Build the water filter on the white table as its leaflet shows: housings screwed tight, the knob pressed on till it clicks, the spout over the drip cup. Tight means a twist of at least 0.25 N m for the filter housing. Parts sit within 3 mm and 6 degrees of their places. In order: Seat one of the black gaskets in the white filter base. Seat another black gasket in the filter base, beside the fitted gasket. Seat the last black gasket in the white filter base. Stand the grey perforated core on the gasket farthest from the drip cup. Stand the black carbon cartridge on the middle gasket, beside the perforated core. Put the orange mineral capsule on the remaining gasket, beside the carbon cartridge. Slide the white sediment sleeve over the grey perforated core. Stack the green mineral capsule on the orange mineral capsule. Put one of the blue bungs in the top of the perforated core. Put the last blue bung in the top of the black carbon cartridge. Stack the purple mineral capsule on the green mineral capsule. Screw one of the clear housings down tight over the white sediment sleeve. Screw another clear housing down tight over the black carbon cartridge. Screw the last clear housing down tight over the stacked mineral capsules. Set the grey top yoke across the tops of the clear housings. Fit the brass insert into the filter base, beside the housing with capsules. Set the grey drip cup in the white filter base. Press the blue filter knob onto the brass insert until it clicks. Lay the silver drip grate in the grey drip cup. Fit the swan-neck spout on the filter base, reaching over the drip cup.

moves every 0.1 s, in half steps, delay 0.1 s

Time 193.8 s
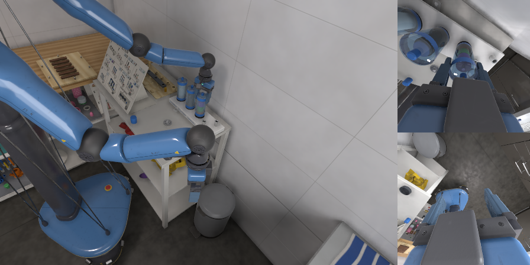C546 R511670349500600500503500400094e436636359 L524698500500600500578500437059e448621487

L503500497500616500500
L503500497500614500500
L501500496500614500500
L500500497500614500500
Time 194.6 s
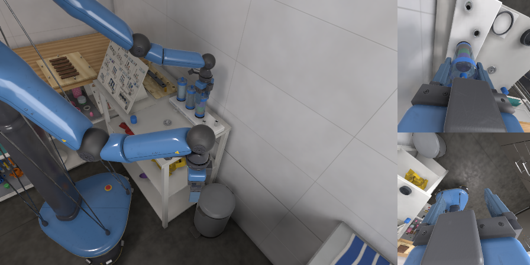C546 R511670349500600500503500400094e436636359 L524698499500600500423500436059e448621486

L497500497500616500500
L496500499500616500500
L496500499500614500500
L496500499500614500500
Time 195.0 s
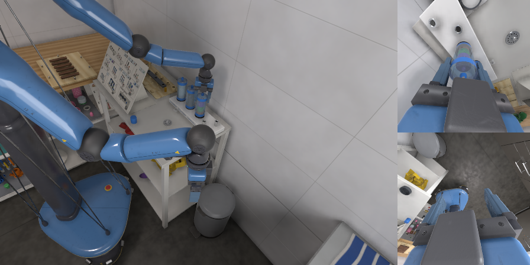C546 R511670349500600500503500400094e436636359 L524698499500600500402500519059e447622486

L496500502500614500500
L496500502500606500510
L497500500500566500509
L497498500
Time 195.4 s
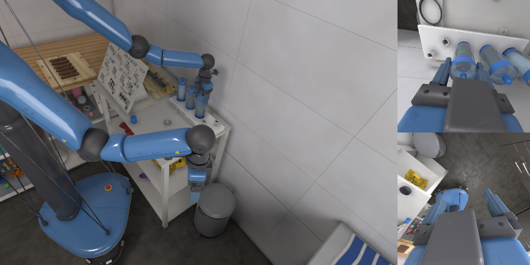C546 R511670349500600500503500400094e436636359 L524699500500600500450500587059e446623486

hold
hold
L500498500500500500500
L500500500500492500500
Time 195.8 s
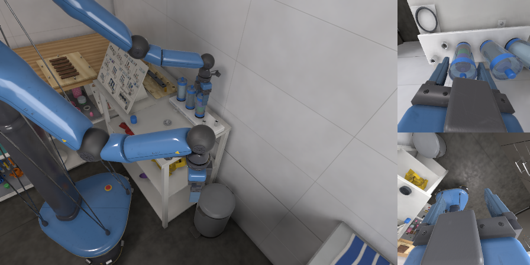C546 R511670349500600500503500400094e436636359 L523698500500600500459500591068e446623486

L503500503500454500500
L505500504500412500500
L503498503500394500500
L498500499500392500500
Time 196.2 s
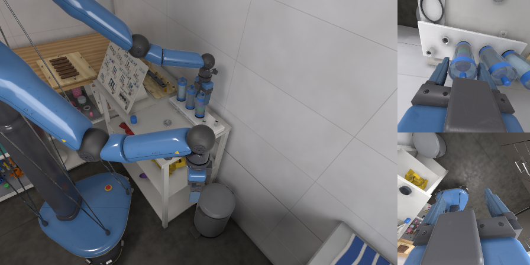C546 R511670349500600500503500400094e436636359 L524698500500600500430500571068e447622486

L498498499500392500500
L498498499500392500500
L498498499500392500500
L498500499500392500500
